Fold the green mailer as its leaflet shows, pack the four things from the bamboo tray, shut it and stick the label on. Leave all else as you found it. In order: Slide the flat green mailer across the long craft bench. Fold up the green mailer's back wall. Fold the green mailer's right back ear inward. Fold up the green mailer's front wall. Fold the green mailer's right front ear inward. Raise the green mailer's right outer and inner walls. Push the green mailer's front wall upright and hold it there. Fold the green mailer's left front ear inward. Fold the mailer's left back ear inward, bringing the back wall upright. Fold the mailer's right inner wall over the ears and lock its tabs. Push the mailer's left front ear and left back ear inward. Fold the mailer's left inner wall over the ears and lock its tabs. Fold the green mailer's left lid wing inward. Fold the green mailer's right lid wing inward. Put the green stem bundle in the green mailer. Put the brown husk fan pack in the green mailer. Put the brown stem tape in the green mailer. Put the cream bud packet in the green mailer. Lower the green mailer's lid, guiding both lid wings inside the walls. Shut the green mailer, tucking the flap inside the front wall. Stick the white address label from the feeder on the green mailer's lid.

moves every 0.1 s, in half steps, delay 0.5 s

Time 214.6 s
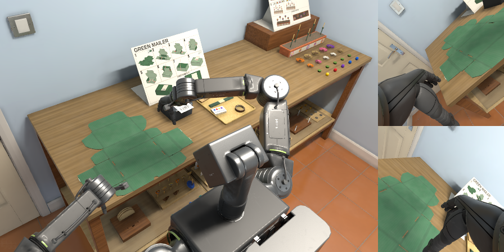C542 R489691475500600500438500578081t513490603i518589604m503590605r489590602l476588586e580644458 L436719394500600500562500422081t513510603i518411604m503410605r489410602l476412586e418671306

Re492466510 Le497464509
Re492468510 Le496464511
R501498498e490468509 Le496466511
Re490470509 Le496466511
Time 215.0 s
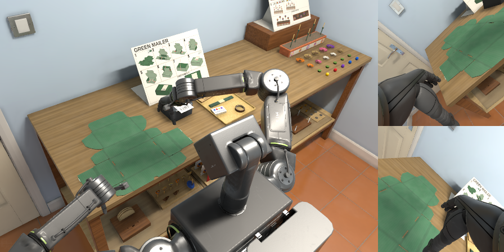C542 R489691475500600500438500578081t513490603i518589604m503590605r489590602l476588586e579638460 L436719394500600500562500422081t513510603i518411604m503410605r489410602l476412586e418665307

Re490472509 Le496468511
Re491474507 Le498472512
R503498499e493478506 Le498476510
Re493482506 Le499480508
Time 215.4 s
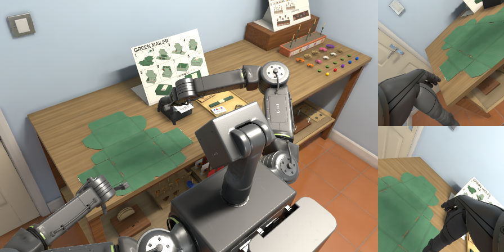C542 R489691475500600500438500578081t513490603i518589604m503590605r489590602l476588586e579633461 L436719394500600500562500422081t513510603i518411604m503410605r489410602l476412586e417660308

hold
Re495490502 L501496498e498488506
hold
hold
